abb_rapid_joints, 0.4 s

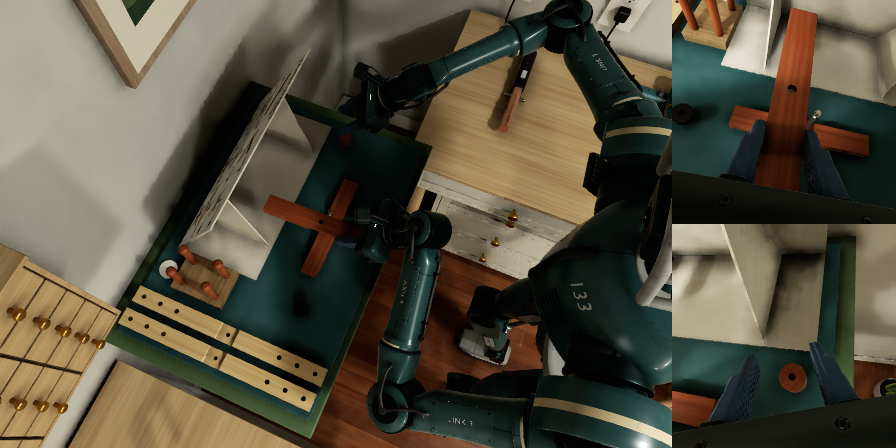R joints 82 60 -95 100 -123 40 39, 595 -276 107, 67 19 -72, 27 -96 0, 49. L joints 55 10 -64 110 14 -104 -115, 496 -10 149, 71 -2 -71, -4 -100 -1, 35. Torso joints 468. Base. Camera 375 341 1117, 14 -34 -93, -94 -34 -2
T_ROB_R: MoveAbsJ [82.0,60.4,-95.2,99.9,-122.8,40.4,39.3], vmax, fine, tool0;
T_ROB_R: g_MoveTo 48.6;
T_ROB_L: MoveAbsJ [54.6,10.3,-64.1,110.3,14.1,-103.5,-114.7], vmax, fine, tool0;
T_ROB_L: g_MoveTo 35.1;
Set_torso [467.8];
Set_base [0.0,0.0,0.0];

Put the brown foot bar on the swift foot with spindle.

T_ROB_R: MoveAbsJ [79.4,59.2,-95.5,97.2,-125.1,37.3,40.0], vmax, fine, tool0;
T_ROB_L: MoveAbsJ [54.2,9.7,-64.0,109.7,13.5,-103.1,-115.0], vmax, fine, tool0;
T_ROB_L: g_MoveTo 0.0;
